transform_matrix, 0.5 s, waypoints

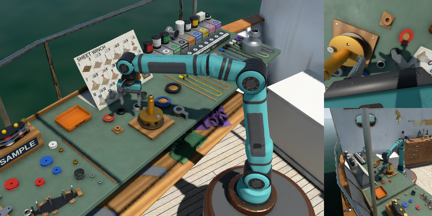R 572 436 116, -2 1 -100, 67 74 0, 74. Base. Camera -597 1037 1168, 64 -43 -64, -56 -83 0
matrix: -0.740 0.673 -0.015 0.572 0.673 0.740 0.008 0.436 0.017 -0.004 -1.000 0.116; gripper: 0.074
base: 0.000 0.000 0.000

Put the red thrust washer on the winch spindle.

matrix: -0.844 0.281 0.457 0.617 0.250 0.960 -0.129 0.502 -0.474 0.005 -0.880 0.106
